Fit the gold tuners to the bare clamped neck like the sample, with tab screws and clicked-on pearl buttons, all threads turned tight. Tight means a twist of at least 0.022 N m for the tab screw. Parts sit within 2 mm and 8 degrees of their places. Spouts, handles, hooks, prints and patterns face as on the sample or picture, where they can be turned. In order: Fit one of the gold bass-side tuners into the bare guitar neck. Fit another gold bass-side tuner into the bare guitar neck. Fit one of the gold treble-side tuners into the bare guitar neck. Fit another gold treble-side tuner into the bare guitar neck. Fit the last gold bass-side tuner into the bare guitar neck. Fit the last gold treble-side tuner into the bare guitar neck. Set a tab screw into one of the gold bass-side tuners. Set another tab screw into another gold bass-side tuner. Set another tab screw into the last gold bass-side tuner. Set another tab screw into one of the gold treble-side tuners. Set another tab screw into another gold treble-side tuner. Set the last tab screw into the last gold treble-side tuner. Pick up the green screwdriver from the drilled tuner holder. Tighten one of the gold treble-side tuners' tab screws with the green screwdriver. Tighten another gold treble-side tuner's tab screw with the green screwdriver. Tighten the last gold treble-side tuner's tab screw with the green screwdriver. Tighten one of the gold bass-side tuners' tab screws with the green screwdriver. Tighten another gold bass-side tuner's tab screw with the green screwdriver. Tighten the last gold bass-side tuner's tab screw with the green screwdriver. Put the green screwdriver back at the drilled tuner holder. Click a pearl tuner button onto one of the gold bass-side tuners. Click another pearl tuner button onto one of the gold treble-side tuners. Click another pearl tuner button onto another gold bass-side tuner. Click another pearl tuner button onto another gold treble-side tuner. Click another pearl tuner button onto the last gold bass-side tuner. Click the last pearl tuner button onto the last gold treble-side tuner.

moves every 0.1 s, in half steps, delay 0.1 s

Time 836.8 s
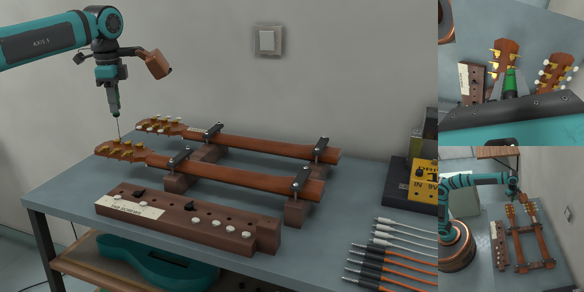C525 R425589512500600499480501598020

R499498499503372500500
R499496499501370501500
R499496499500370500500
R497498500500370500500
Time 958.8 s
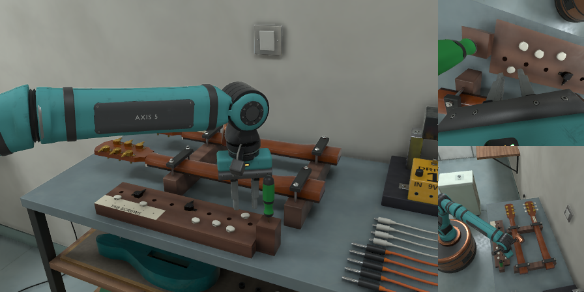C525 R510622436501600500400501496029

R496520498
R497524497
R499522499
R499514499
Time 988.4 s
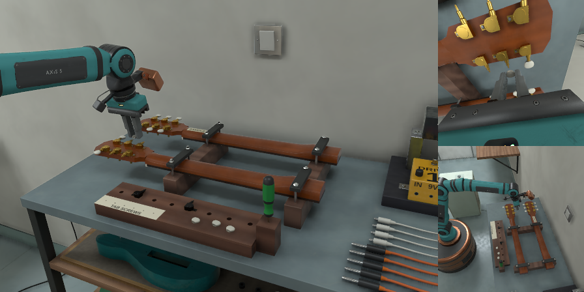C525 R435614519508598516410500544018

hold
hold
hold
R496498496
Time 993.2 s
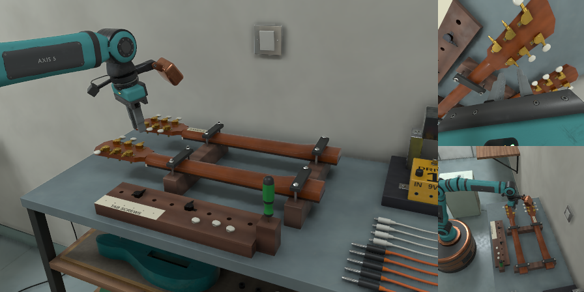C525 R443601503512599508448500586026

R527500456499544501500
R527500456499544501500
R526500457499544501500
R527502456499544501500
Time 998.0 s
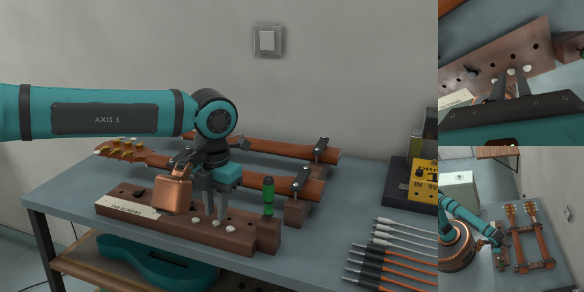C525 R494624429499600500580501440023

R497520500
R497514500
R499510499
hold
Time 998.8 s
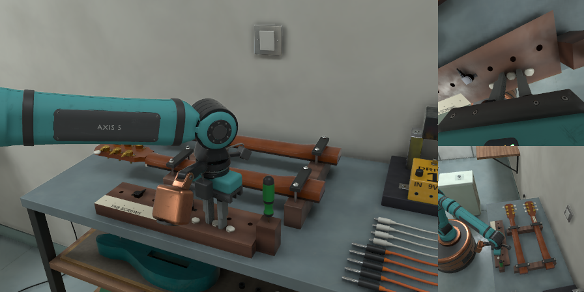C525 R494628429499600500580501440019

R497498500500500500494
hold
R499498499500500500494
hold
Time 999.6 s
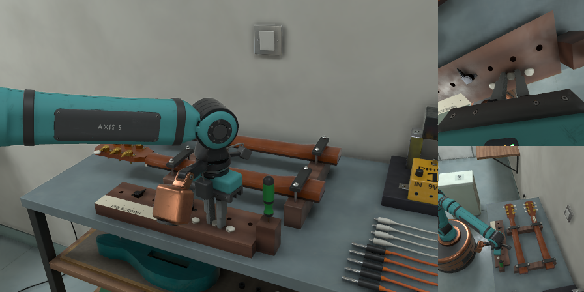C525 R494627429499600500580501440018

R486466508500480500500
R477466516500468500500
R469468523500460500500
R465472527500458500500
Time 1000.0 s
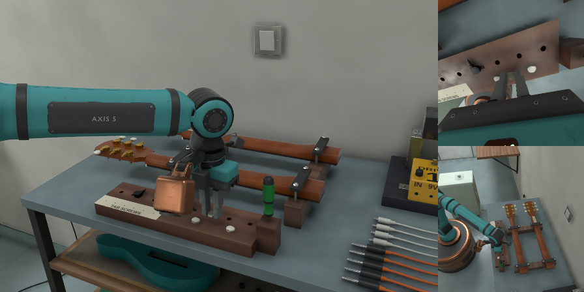C525 R491621432499600500590501456018

R464478528500456500500
R465482527500456500500
R465484527501456499500
R464486528501458499500
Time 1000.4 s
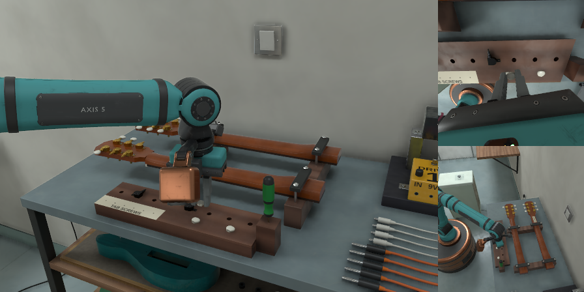C525 R485618437499600500598501483018

R462488527501458499500
R462490527500456500500
R464490528500456500500
R465490527500456500500
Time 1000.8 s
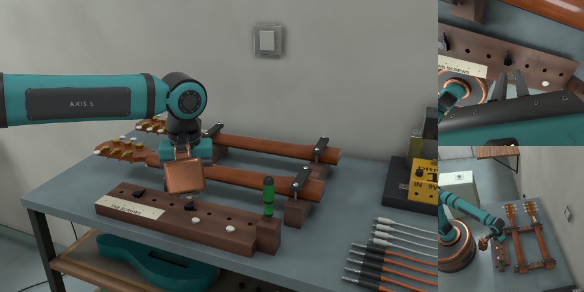C525 R478617442499600500599501511018

R464488525500456500500
R462488527500456500500
R462490527500456500500
R464492528501458499500
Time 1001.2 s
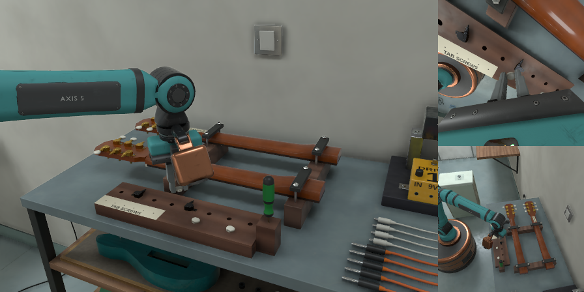C525 R472615447499600499592501538018

R464492528501458499500
R465490527501458499500
R464490525500456500500
R462490527500456500500
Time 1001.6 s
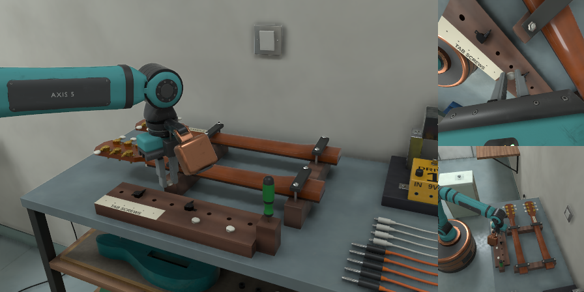C525 R465614453500600500578500562018

R462490527500456500500
R464490528501456501500
R465492527501456501500
R465492527500458500500
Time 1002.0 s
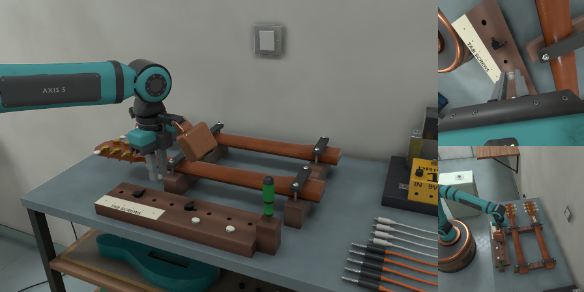C525 R459613458499600500557501582018

R462490527500458500500
R462490527501456499500
R464490525501456499500
R464490528500456500500
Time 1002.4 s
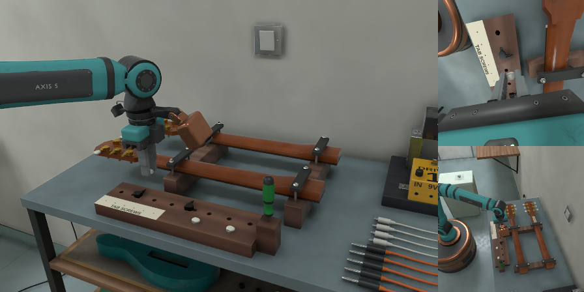C525 R453612463500600499532500595018

R464490528500458500500
R464490528501458501500
R464490525501456501500
R464490525500456500500
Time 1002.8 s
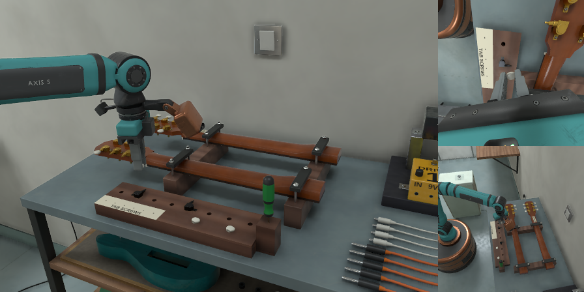C525 R446610468500600499505501600018

R464492528500456500500
R464492528501458499500
R462490527503456500500
R464490525500456500500
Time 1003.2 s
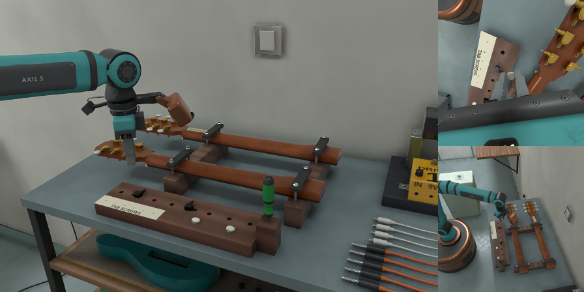C525 R440609473500600500476500597018

R464490525500456500500
R464492528500458500500
R464492528501458501500
R462494527501456501500
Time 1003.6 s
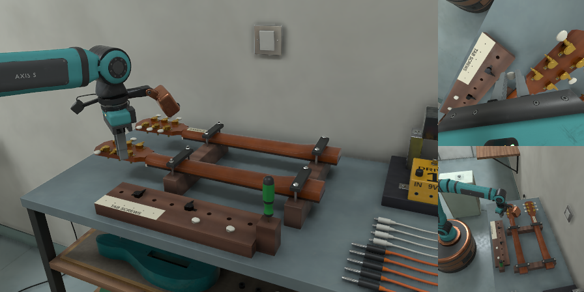C525 R434608478500600499450501587018

R465494527500456500500
R465496527501456499500
R464498528501458499500
R462502527500458500500
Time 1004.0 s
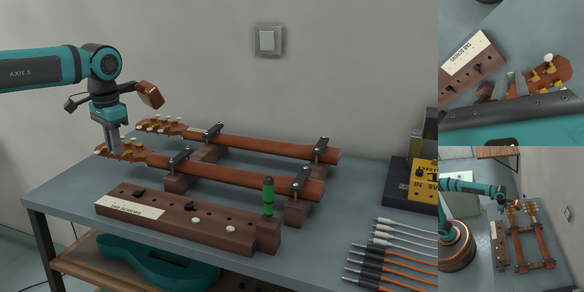C525 R427608484501600500428501569018

R464506525500458500500
R469512523501462501500
R475516517501468501500
R483520511500476500500
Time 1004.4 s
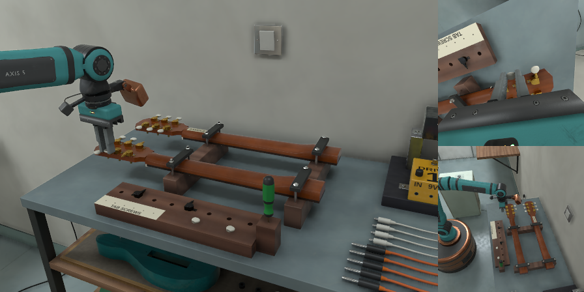C525 R422610488501600500413500549018

R490520507500484500500
R494518503500492500500
R497512500
R497506497
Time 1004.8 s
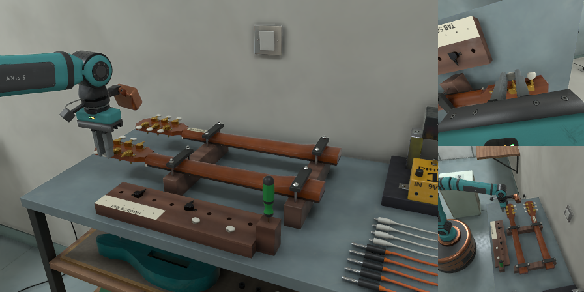C525 R421614489500600500410501543018

hold
R499498499
hold
hold
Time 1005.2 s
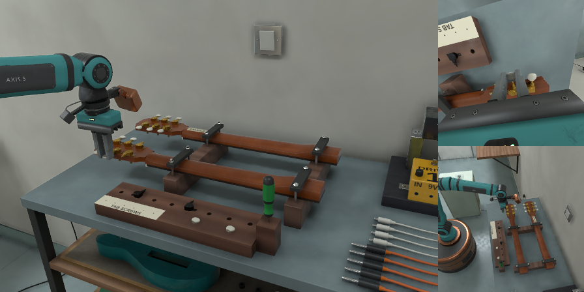C525 R421614489500600500410500543018

R499498501
R501498504
R503498509
R504498510
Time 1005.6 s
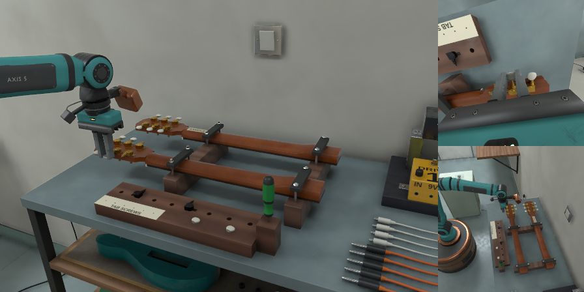C525 R421614490500600500410501543018

hold
hold
hold
R499498501500492500500
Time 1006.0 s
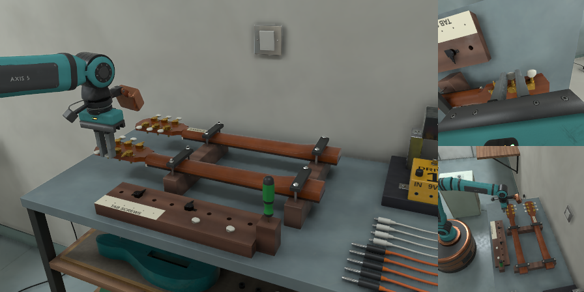C525 R422614491500600500410501543018

R500498503500484500500
R503498506500486500500
R503498509
R501498507500506500500
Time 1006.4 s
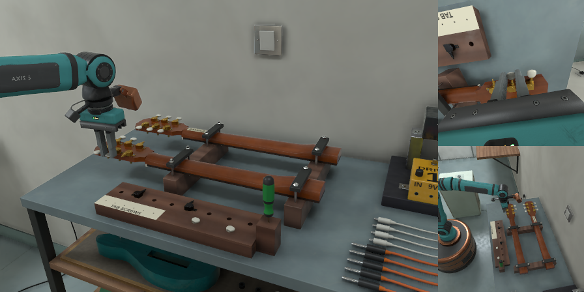C525 R422614492500600499407500536018

R500498506501516499500
R500498506501522499500
R500498506501522499500
R500498506501516499500
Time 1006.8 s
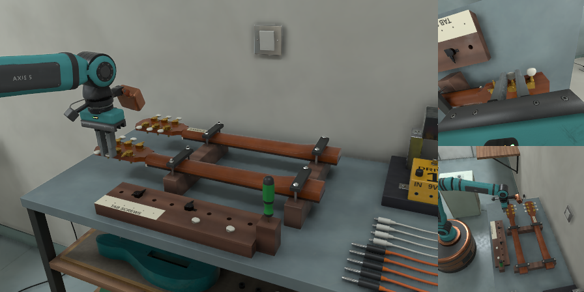C525 R422614492500600498411501546018

hold
hold
hold
R500498503504494499500
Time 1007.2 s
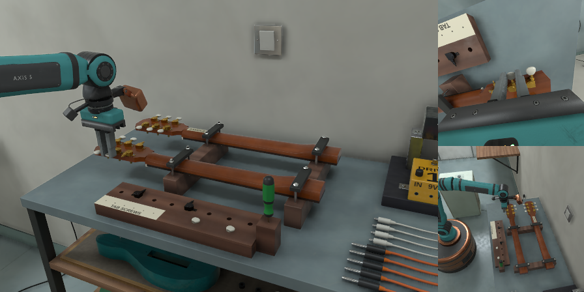C525 R422614492500600498413501549018

R500498500504486499500
R499498499
R497498497501494499500
hold
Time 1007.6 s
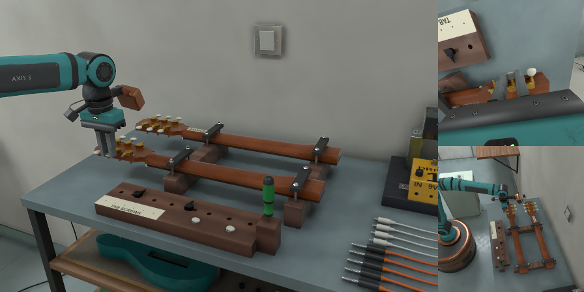C525 R422614492500600500410501543018

hold
hold
R497498500500500500510
R497498500500500500508
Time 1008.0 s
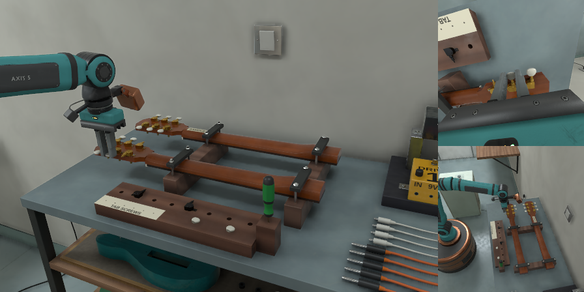C525 R422614492501600500410501543022

hold
hold
R499494499
R503478494
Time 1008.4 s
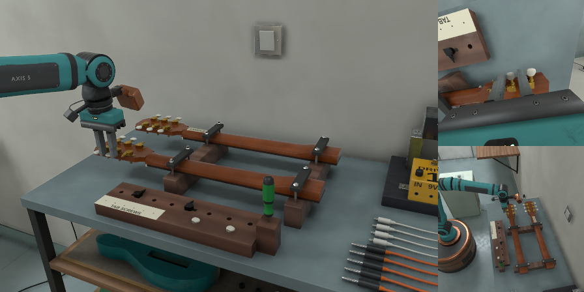C525 R422614492501600500410501543026

R512460486500502500500
R535456462500506500500
R560466439500508500500
R577484421500510500500
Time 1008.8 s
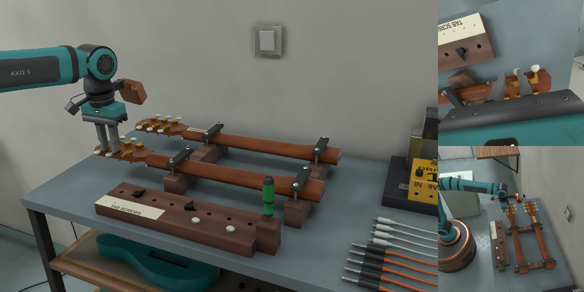C525 R428608486500600500411500545026

R583496415500510500503
R584506414500510500500
R584508414499510499500
R584510414499510499500
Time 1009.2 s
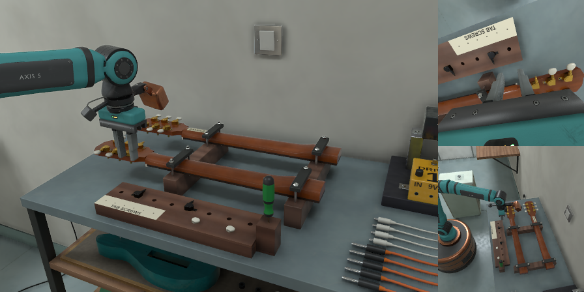C525 R444609471500600500414500551029

R583510415499510499500
R583510415499510499500
R583510415499510499500
R583512415499510499500
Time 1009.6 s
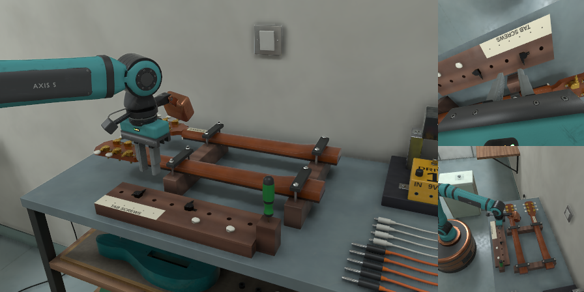C525 R459611455500600500417500556029

R583512415500510500500
R581516417500510500500
R578522420499510499500
R568530432499508499500
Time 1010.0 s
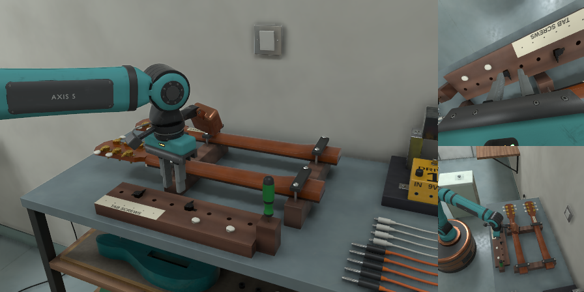C525 R475614440500600500421500562029

R552534447499506499500
R530534467
R513528482499502499500
R503514494
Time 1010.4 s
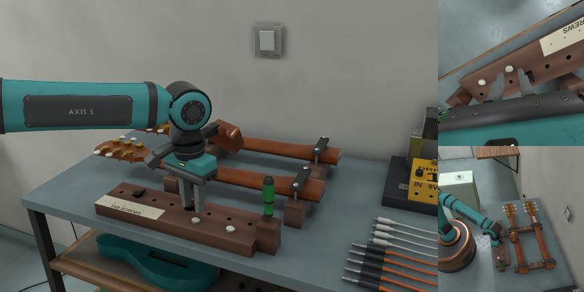C525 R483621433500600500423500564029

R499504499
hold
hold
hold
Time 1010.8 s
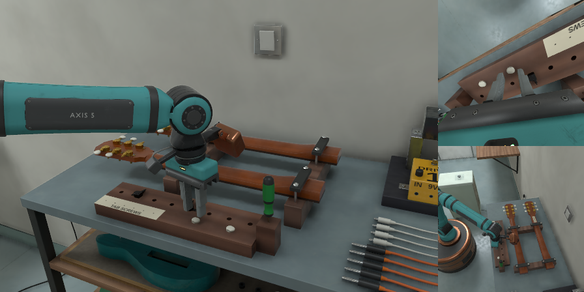C525 R483622433500600499423501564029

R499510499500500500495
R499520499
R499526499
R499522499
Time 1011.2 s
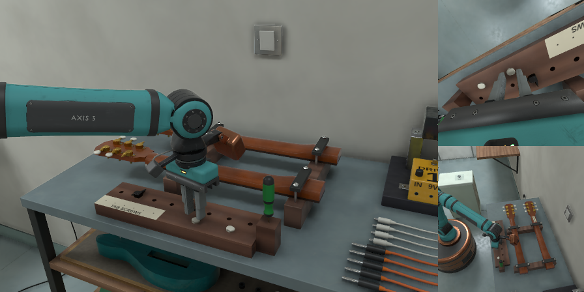C525 R483625433500600499423500564024

R499514499
R497510500
hold
hold
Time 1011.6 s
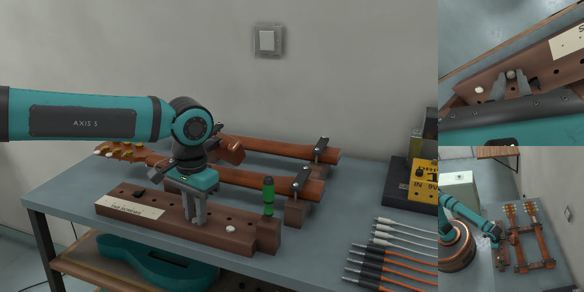C525 R483628433500600499423501564024

hold
R499498499501500499494
hold
R497498497500500500494
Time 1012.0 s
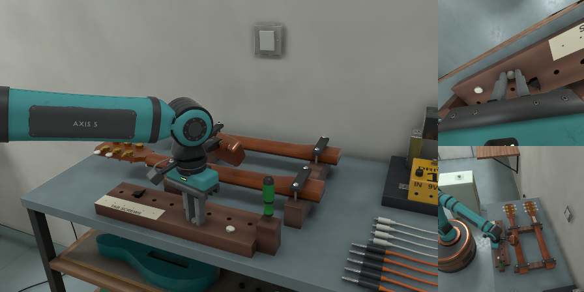C525 R483628433501600500423501564019

hold
R497498500500500500494
hold
hold
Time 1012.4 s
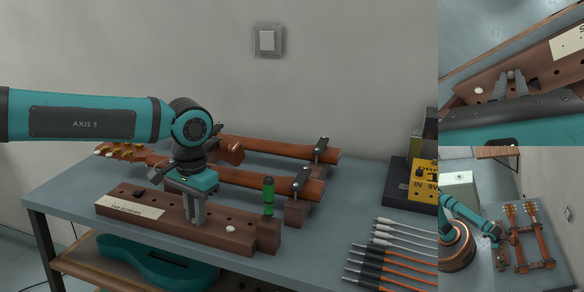C525 R483628433500600500423501564018

hold
R499488499
R497478500
R496456501
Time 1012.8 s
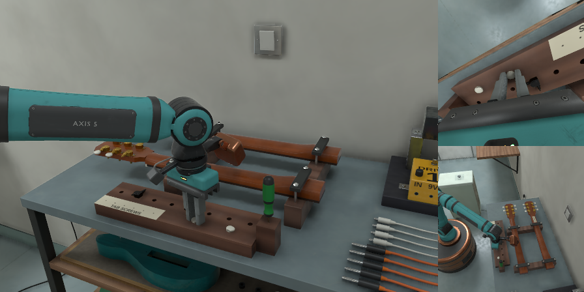C525 R483627433500600500423500564018

R493436507500498500500
R488414522500496500500
R477404540500496500500
R466410564500494500500
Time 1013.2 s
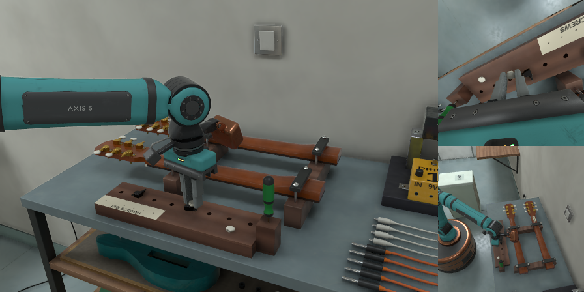C525 R481613437500600500422500563018

R459426582500494500500
R452450596500492500500
R449468604500492500500
R446484607501492501500
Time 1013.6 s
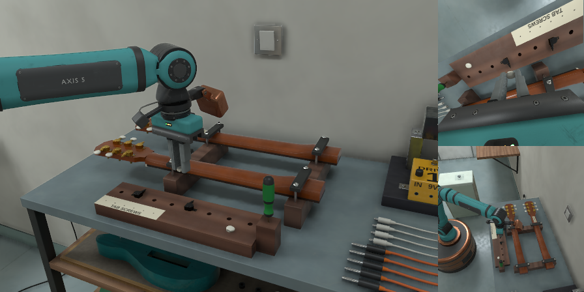C525 R473603453501600499419501559018

R446494610503492500500
R446502610503492500500
R446506610500492500500
R446506610500492500500
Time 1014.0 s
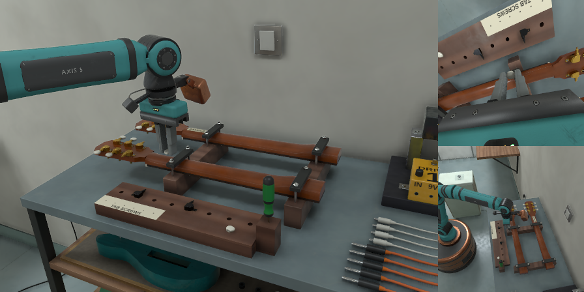C525 R463603474501600499416501555018

R445504608500492500500
R445504608503492500500
R445506608503492500500
R448510608501492501500
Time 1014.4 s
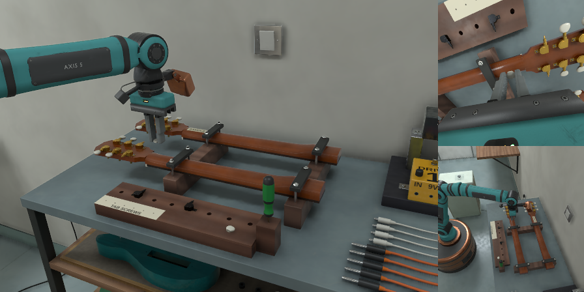C525 R454604494501600500414501550018

R446516604500492500500
R455524590500494500500
R462530571500494500500
R477532543
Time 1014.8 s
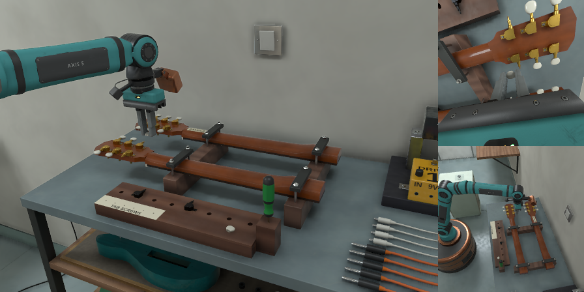C525 R445609511501600499411501546018

R488530522
R493522507
R496516501
hold
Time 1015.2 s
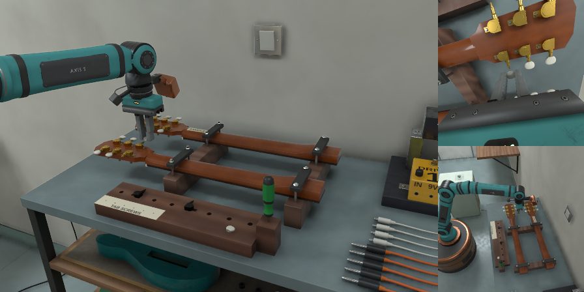C525 R444614514500600499411501546018

hold
hold
R496496496
R495496494
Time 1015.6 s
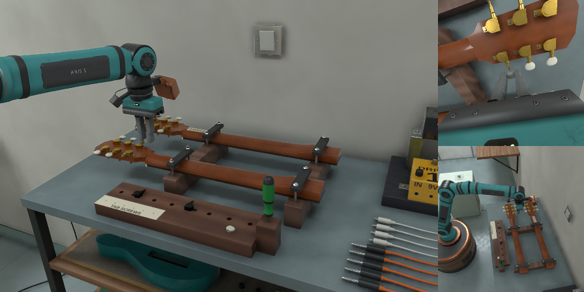C525 R444614514500600499411501546018

R493496490
R492496488
hold
hold
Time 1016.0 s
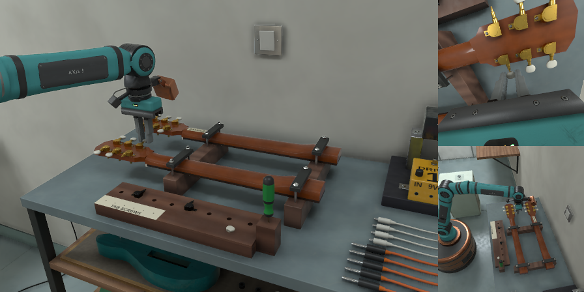C525 R443614513501600499411501546018

hold
hold
R496498496501492499500
R495498494501484499500
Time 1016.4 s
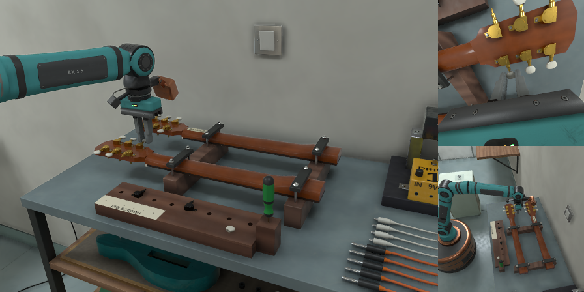C525 R443614512501600499411501545018

R492496491500486500500
R492496491
R495496491499506501500
R495496491499514501500
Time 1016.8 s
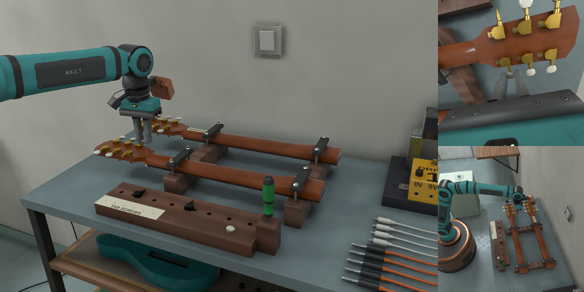C525 R443614512501600500409501540018

R495496491499522501500
R495496491499522501500
R495496491499516501500
hold
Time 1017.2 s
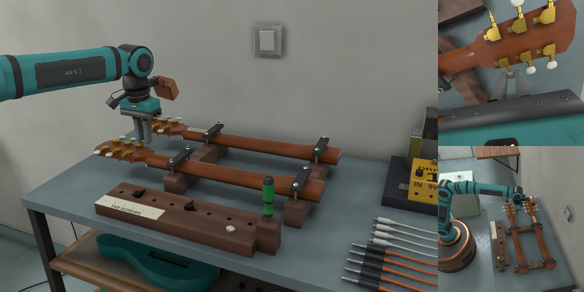C525 R443614512501600501414500550018

hold
hold
R495498494497494500500
R496498498497488500500
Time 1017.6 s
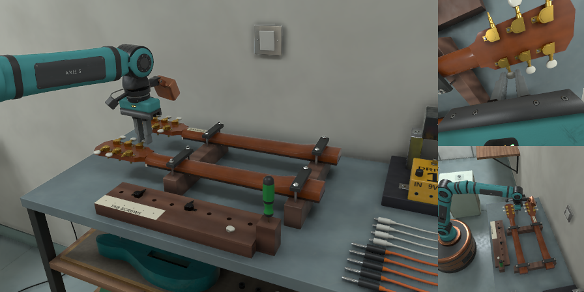C525 R443614512501600501413500550018

R497498500499488501500
R499498501
R499498501499498501500
hold
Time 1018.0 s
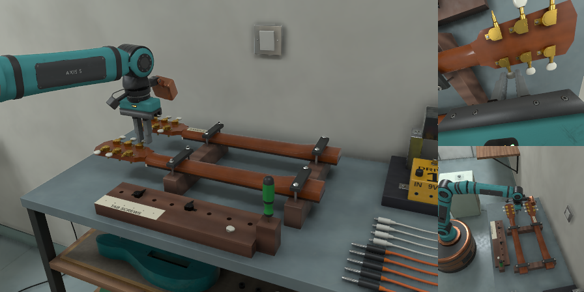C525 R443614512500600500411500546018

hold
R499498499
R497498497501500499510
R497498497501500499508
